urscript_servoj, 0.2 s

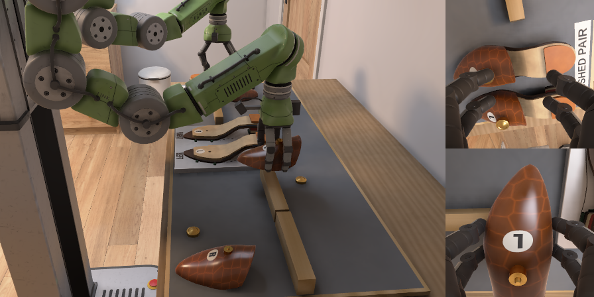R joints -12 -10 55 73 107 162 29, 476 -112 94, 0 -1 -100, -1 100 -1, 72, tips 19 -45 147, 18 43 147, -18 44 147, -18 -47 147. L joints 41 -18 82 47 59 -146 5, 392 471 125, 0 0 -100, -97 23 0, 61, tips 19 38 146, 18 -38 146, -18 -39 147, -18 38 147. Torso joints 709. Base. Camera 285 -928 565, 8 87 -48, 100 -9 1
servoj([-0.2153, -0.1747, 0.9610, 1.2691, 1.8690, 2.8290, 0.5109]) # right
rq_move(109) # right
set_thumb([0.019, -0.045, 0.147]) # right
set_index([0.018, 0.043, 0.147]) # right
set_middle([-0.018, 0.044, 0.147]) # right
set_ring([-0.018, -0.047, 0.147]) # right
servoj([0.7210, -0.3072, 1.4384, 0.8272, 1.0282, -2.5561, 0.0794]) # left
rq_move(132) # left
set_thumb([0.019, 0.038, 0.146]) # left
set_index([0.018, -0.038, 0.146]) # left
set_middle([-0.018, -0.039, 0.147]) # left
set_ring([-0.018, 0.038, 0.147]) # left
set_torso([0.709])
set_base([0.000, 0.000, 0.0000])

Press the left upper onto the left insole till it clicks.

servoj([-0.3590, -0.2966, 1.0360, 1.3196, 1.8173, 2.8875, 0.6097]) # right
rq_move(140) # right
set_thumb([0.018, -0.032, 0.146]) # right
set_index([0.018, 0.021, 0.144]) # right
set_middle([-0.018, 0.020, 0.144]) # right
set_ring([-0.018, -0.021, 0.144]) # right
servoj([0.7213, -0.3075, 1.4380, 0.8283, 1.0280, -2.5553, 0.0788]) # left
set_index([0.018, -0.039, 0.146]) # left
set_middle([-0.018, -0.038, 0.147]) # left
set_base([0.000, 0.000, -0.0001])
